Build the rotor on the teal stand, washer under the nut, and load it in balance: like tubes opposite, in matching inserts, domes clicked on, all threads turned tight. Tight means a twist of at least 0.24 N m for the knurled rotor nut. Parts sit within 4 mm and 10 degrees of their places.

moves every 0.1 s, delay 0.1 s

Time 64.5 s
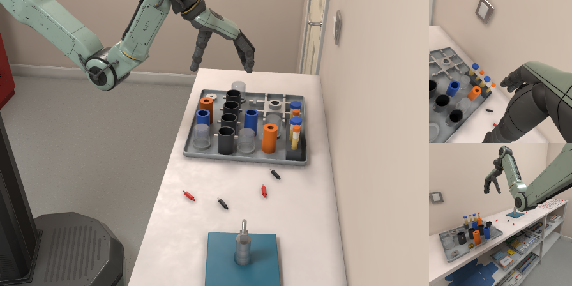C535 R500637533500600500599500512115t519487648i527625649m505626650r484626645e423647547

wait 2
Re498499501
R500501500
Re496497502
Re494496503
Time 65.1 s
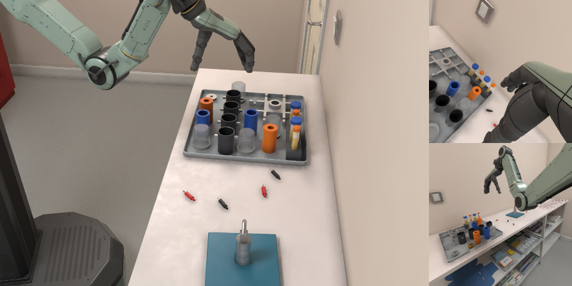C535 R500637533500600500599500512115t519487648i527625649m505626650r484626645e422647547

Re493494503
Re492494504
Re491493504
Re491492504
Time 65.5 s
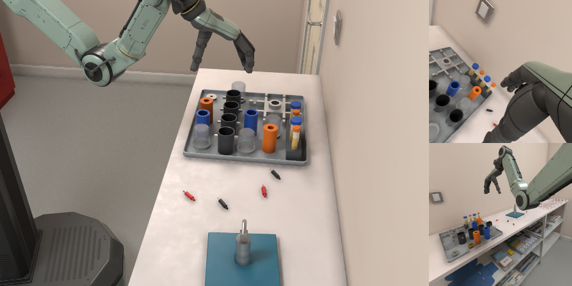C535 R500637533500600500599500512115t519487648i527625649m505626650r484626645e419644548

Re491492504
Re491491504
Re491491504
Re491491504
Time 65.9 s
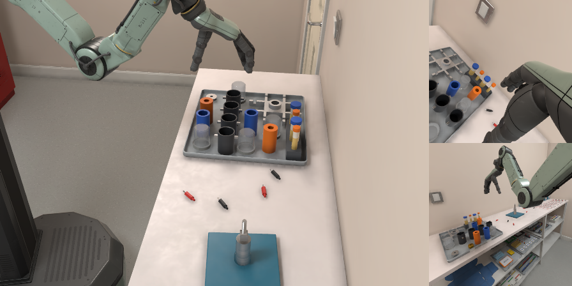C535 R500637533500600500599500512115t519487648i527625649m505626650r484626645e415639550

Re491491504
Re491490504
Re492490504
Re493492503
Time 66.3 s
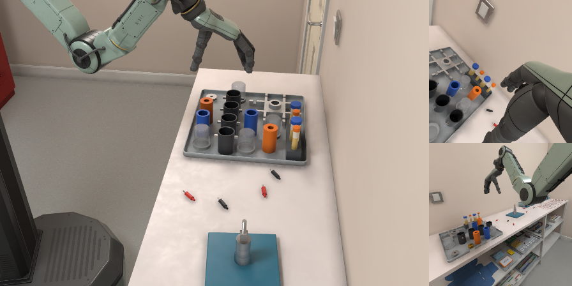C535 R500637533500600500599500512115t519487648i527625649m505626650r484626645e411635552

Re495494502
R500499500e497495501
Re498496501
hold
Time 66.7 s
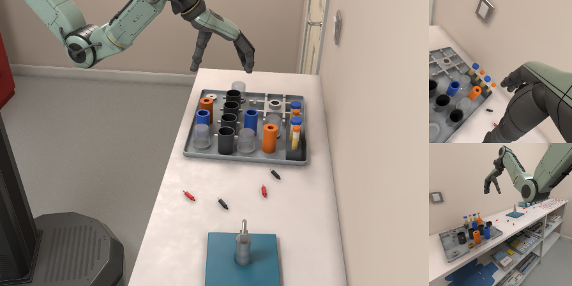C535 R500637533500600500599500512115t519487648i527625649m505626650r484626645e410633553

hold
hold
hold
B500500499
B501500495
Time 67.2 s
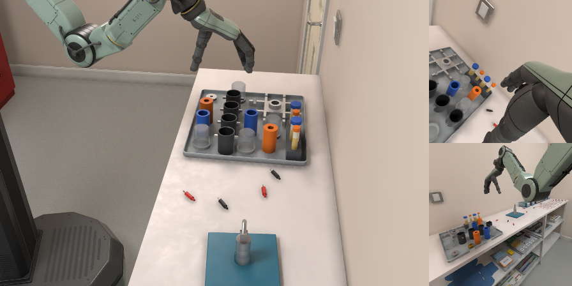C535 R500637533500600500599500512115t519487648i527625649m505626650r484626645e409632553

B503500489
B505500482
B507500475
R500500499 B509500469
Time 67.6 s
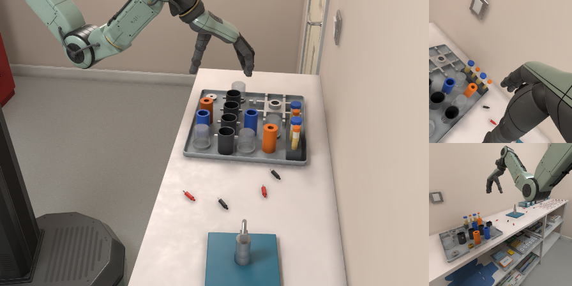C535 R500637524500600500600500507115t519487648i527625649m505626650r484626645e410632549

B510500464
R500500499 B511500459
B513499454
B514499449
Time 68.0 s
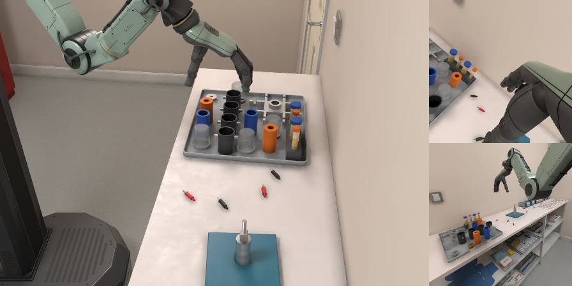C535 R496637504500600500600500495115t519487648i527625649m505626650r484626645e410632539

R500500499 B515499446
B516499443
B517499439
B518499437
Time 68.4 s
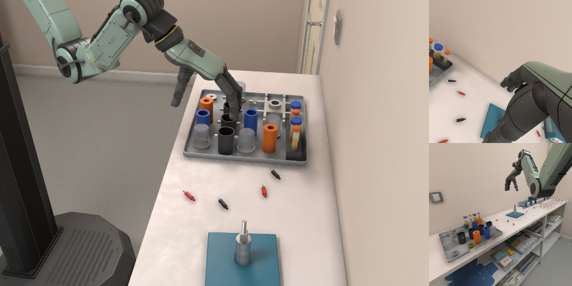C535 R487637475500600500597500477115t519487648i527625649m505626650r484626645e409632525

B518499435
B518499433
B519499431
B519499431
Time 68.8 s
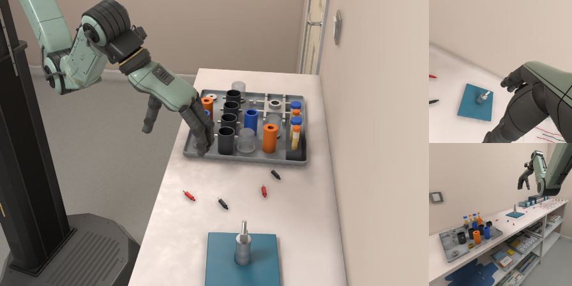C535 R473637449500600500592500460115t519487648i527625649m505626650r484626645e406632514

B519499432
B519499433
B518499434
B517499436
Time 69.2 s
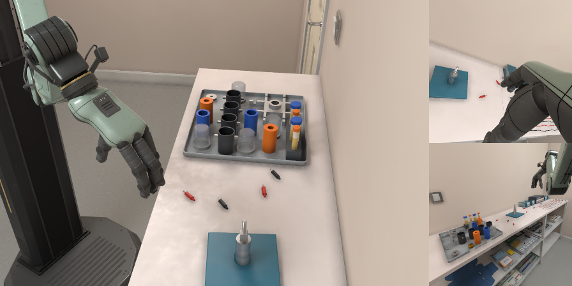C535 R451637421500600500582500442115t519487648i527625649m505626650r484626645e399632499

B517499439
B516499443
B515499446
B514499450
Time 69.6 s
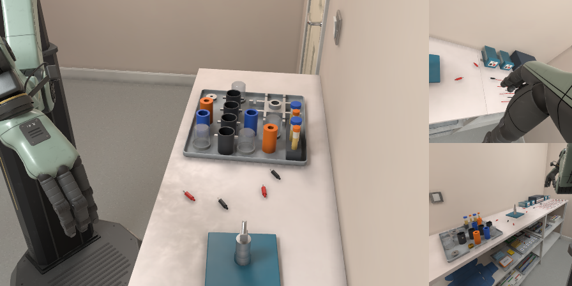C535 R424637400500600500568500427115t519487648i527625649m505626650r484626645e388632485

B513499455
B511499460
B510499466
B508499471
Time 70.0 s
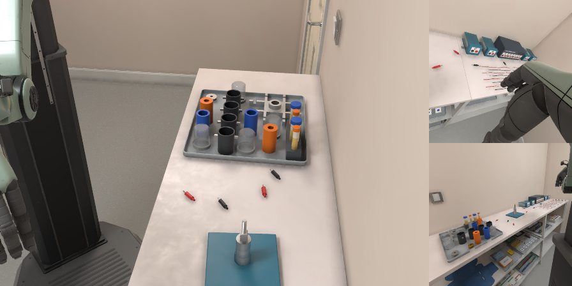C535 R408637390500600500559500419115t519487648i527625649m505626650r484626645e382632480

R501500501 B507499477
B505499482
R502500501 B503500489
B501500495
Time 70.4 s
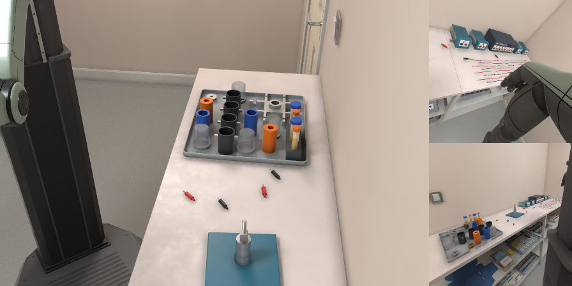C535 R398637385500600500554500416115t519487648i527625649m505626650r484626645e377632476

hold
hold
hold
hold
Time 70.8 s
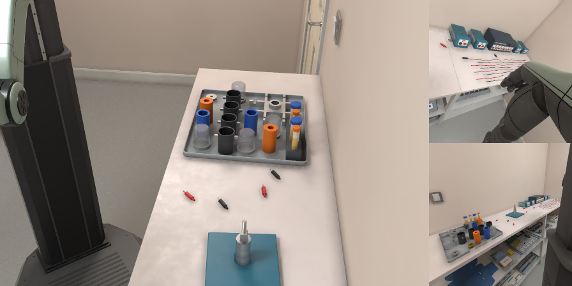C535 R398637385500600500553500415115t519487648i527625649m505626650r484626645e377632476

hold
Ri501500500r500494501
Ri502500500m501500500r500468498
Ri503500500m502500500r501430472
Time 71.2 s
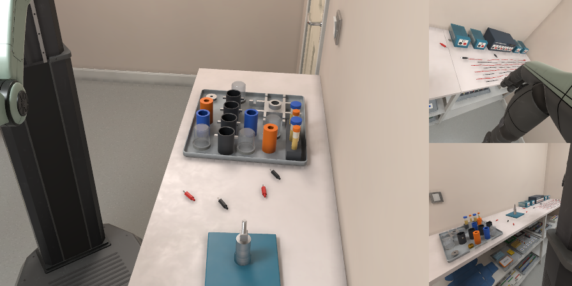C535 R398637385500600500553500415115t519487648i528625649m505626650r484621646e377632476

Rm503500500r503433442
Rr507465443
Rr502494468
Rr499498491
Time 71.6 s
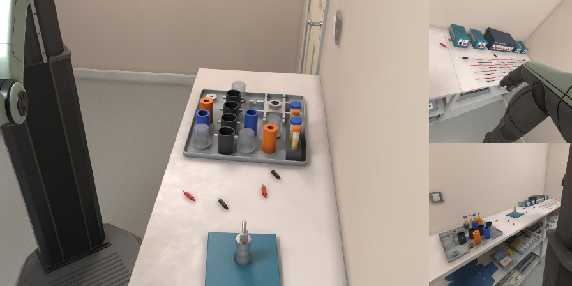C535 R398637385500600500553500415115t519487647i530625649m508626650r487549588e377632476

Rr500499494
R503500504t500503501i500495501m500497500
R509502513500498500500t500506501i500491501m500494500
R517504525500496500500t500509501i500489500m500491500
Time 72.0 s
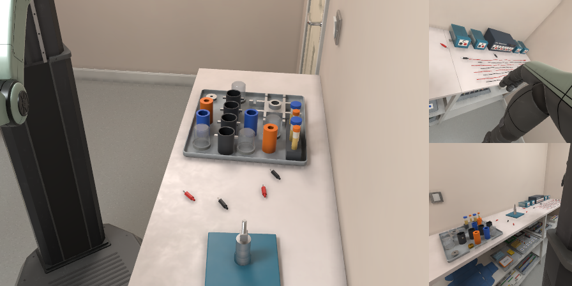C535 R399637386500600500554500416115t520488648i530621650m508624650r487548580e377633476

R524506536500495500500t500510500i500490500m500490500
R529507542500494500500t500510500i500491500m500489500
R531507545501493500500t500510500i500490500m500489500
R531508545501493500500t500510500i500489500m500489500
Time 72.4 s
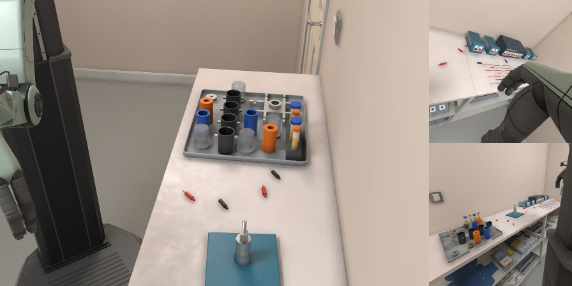C535 R411640405500600499561499421085t520503649i530606650m508609650r487549579e383642488

R531508545501493500500t500511500i500489500m500490500
R531508545501493500500t500511500i500496500m500490500
R531508545501493500500t500503500i500496500m500495500
R531508545501493499500t500503500m500495500
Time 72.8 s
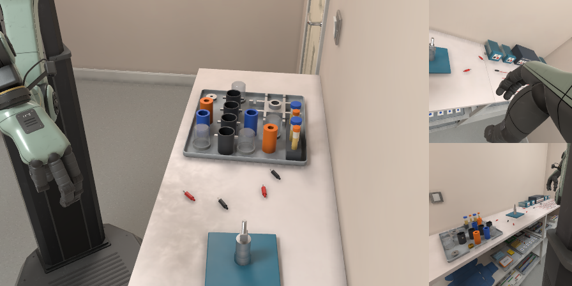C535 R425644424499600499569500428063t520515649i530597650m508597650r487549579e387648501

R531507545501494499500t500503500
R531507545501494500500t500499500m500499500
R531508545501493500500t500506499i500496499m500497499r500500499
R531508545501493500500t499500500i501499500m500499500r500500501
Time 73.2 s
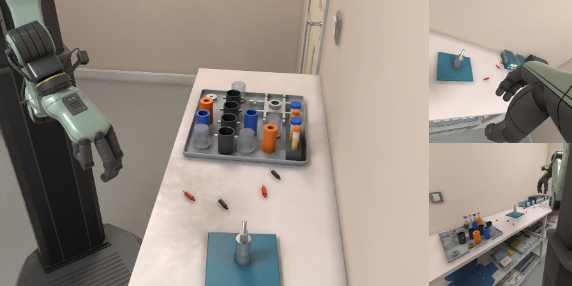C535 R437647442499600499575500434060t520516649i530595650m508595650r487549579e389652511

R531508545501493499500t500503500i500499500m500498500r500500501
R531507545501493499500t500499500i500502500m500501500
R531507545501493500500i500501500m500501500
R531508544500493500500
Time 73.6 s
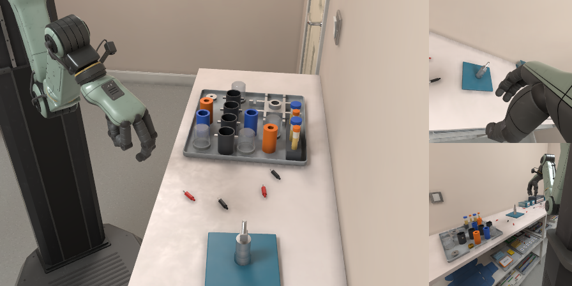C535 R453650464499600500582500443057t519518648i531594650m508594650r487549580e391655525

R531508544500493499500
R530508545501494499500
R530507545501494499500t500501500
R530507545501493499500
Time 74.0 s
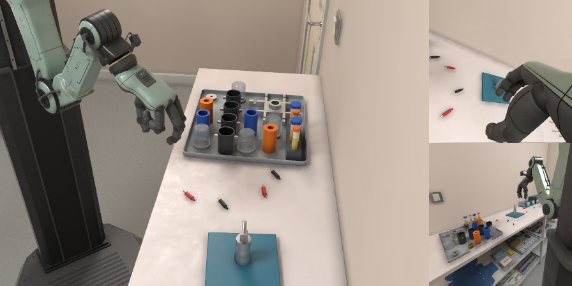C535 R467654484500600500587500451057t519518648i531594650m508594650r487549580e391657533

R531507545501493499500
R531508544501493500500
R531508544500493500500
R531507545500493499500
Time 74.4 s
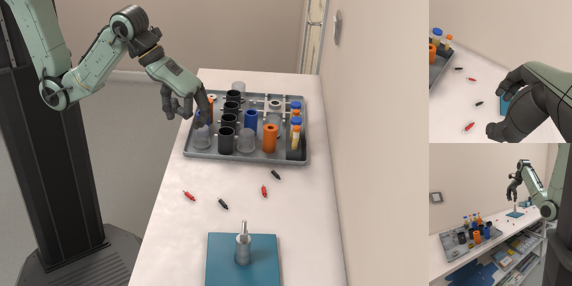C535 R481657503499600499592501461057t519518648i531594650m508594650r487549580e393657537

R531507545501493499500
R531507544501494499500
R531508544501494499500
R531508545501493499500
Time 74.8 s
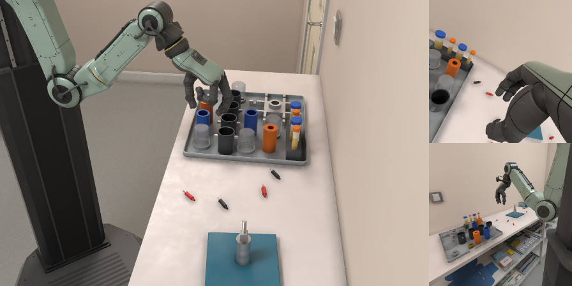C535 R495661523500600499595500470057t519518648i531594650m508594650r487549580e398656540

R531507544501493499500
R531507544501493499500
R531507544501494500500
R531507544500494500500
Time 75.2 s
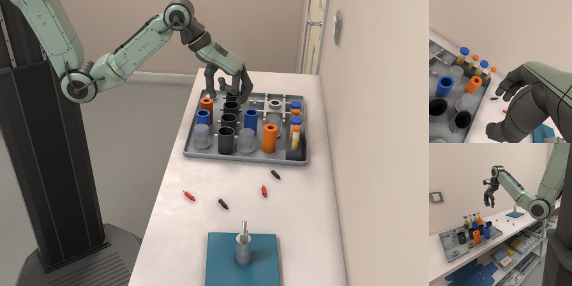C535 R507664540500600500598500479057t519518648i531594650m508594650r487549580e404655543

R531507545500493499500
R531507544501493499500
R532508544501493499500
R532509544501494499500
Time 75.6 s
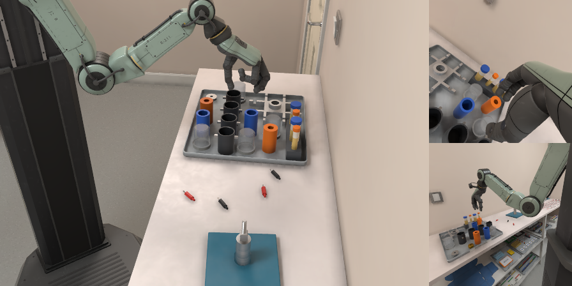C535 R520667560499600499599501489057t519518648i531594650m508594650r487549580e414651548

R531510543501494499500
R531511543501493499500
R531514543501493499500
R530517541501494499500
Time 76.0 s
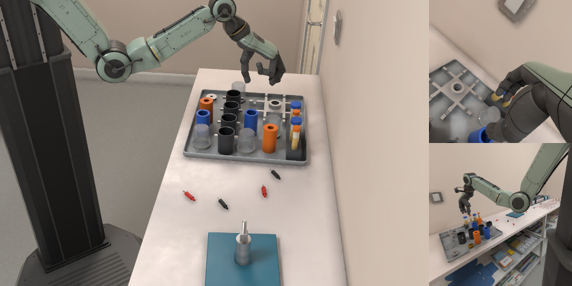C535 R536673582499600500600501500057t519518648i531594650m508594650r487549580e428644557

R529521540500494499500
R526526536500495499500
R522532530501496499500
R517535523501497499500
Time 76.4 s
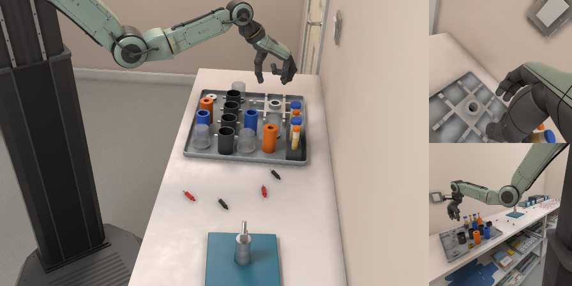C535 R546683597499600499600501507057t519518648i531594650m508594650r487549580e435638563

R511531512501498498500
R505524504
R502512499501500499500
hold
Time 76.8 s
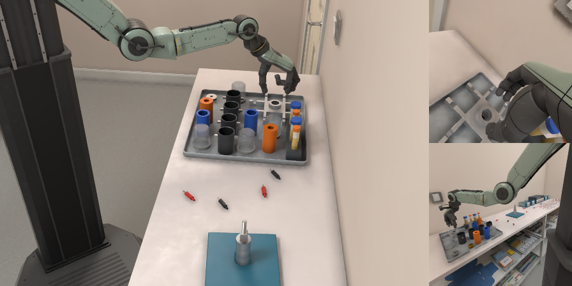C535 R550695603500600500599500510057t519518648i531594650m508594650r487549580e439634566

hold
R500501499
R500503500
R500508501
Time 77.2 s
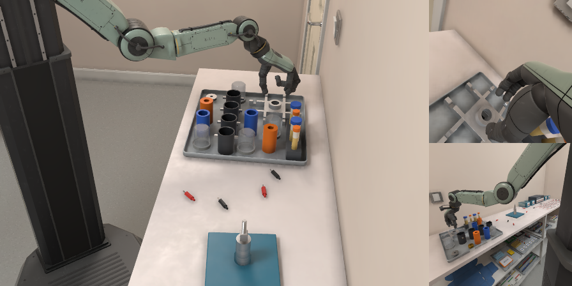C535 R550695602500600500600500510057t519518648i531594650m508594650r487549580e439634566

R500515501
R500520501
R500522500
R500521500
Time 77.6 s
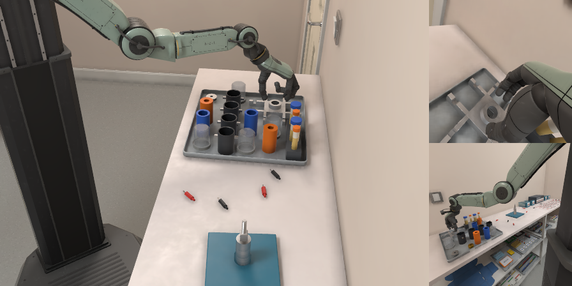C535 R550702603500600500600500510057t519518648i531594650m508594650r487549580e440633566

R500516500
R500508500
hold
hold
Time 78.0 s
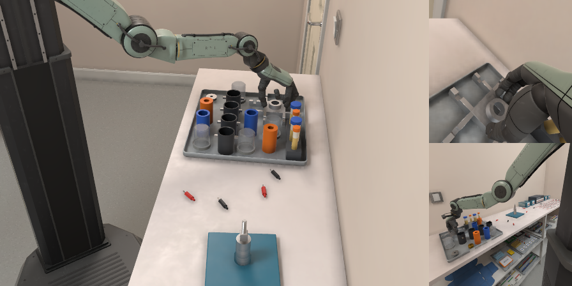C535 R550708603500600500600500510057t519518648i531594650m508594650r487549580e441632567

Ri500499500
Rt500504500i500496500m500496500
Rt500505500i500495500m500495500
Ri500495500m500495500
Rt500504500i500495500m500495500
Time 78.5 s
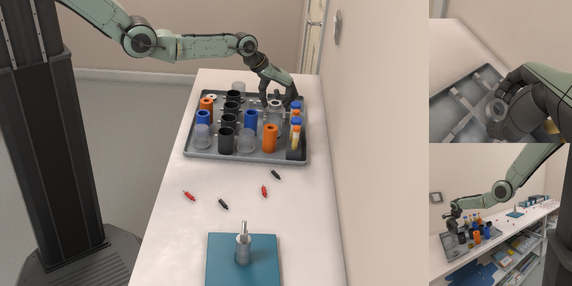C535 R550708603500600500600500510049t519522648i531590650m508590650r487549580e441632567

Rt500503500i500495500m500495500
Rt500503500i500495500m500495500
Rt500503500i500495500m500495500
Rt500504500i500495500m500495500
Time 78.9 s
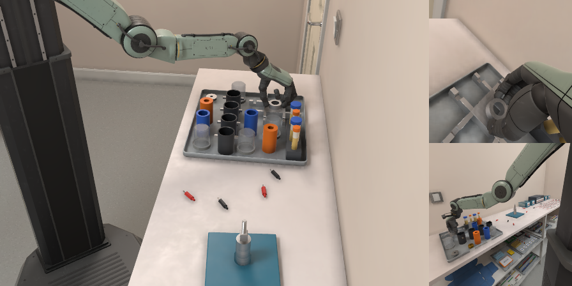C535 R550708603500600500600500510039t520525648i531584650m508584650r487549580e441632567

Rt500504500i500499500m500499500
R499500500t500507499i499496499m500497499r500500499
Rt501520495i499490497m500491496r500500496
Rt503532490i498483495m499484494
R500491500t503533490i498482495m499484494r500500496
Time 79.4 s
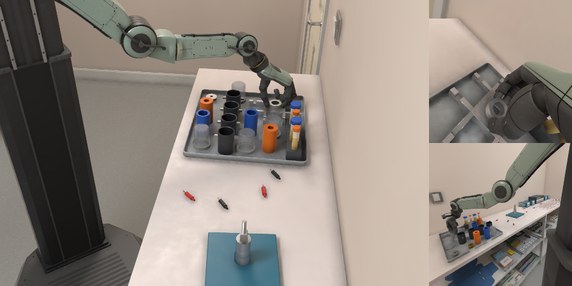C535 R550708603500600500600500510034t519529648i531582650m508581649r487549578e441632567

R500478500t503533489i498481495m499483494r500500497
R501461501r500500497
R499447500t503534489r500500497
R498442495i497481494m500485494r500501497
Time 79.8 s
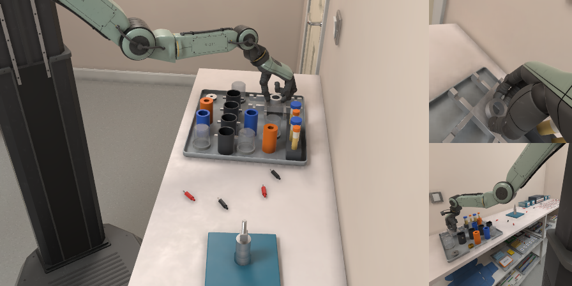C535 R550700603500600500600500510032t520529648i532582650m507580649r487549574e440634566

R498443489
R495453476500499500500r500501497
R493463462
R490475451r500501497
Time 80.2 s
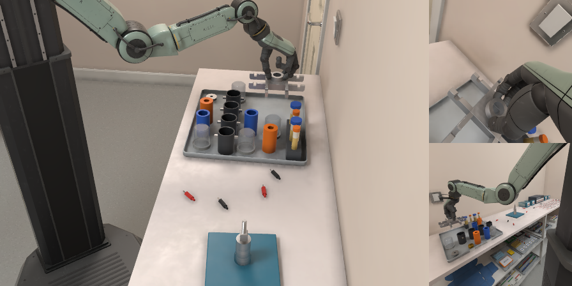C535 R549677598501600500599499511032t519529648i531581650m507580649r487550570e438636564

R489482447
R488490445500499501500
R488494445
R488497445
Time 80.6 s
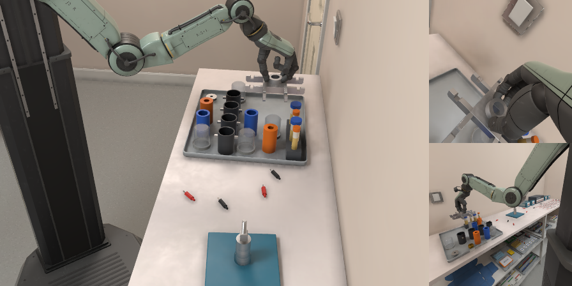C535 R543670573501600501599499512032t519529648i531581650m507580649r487551568e432642551

R488498445500499500500
R488498445
R488498445
R488499446499499501500
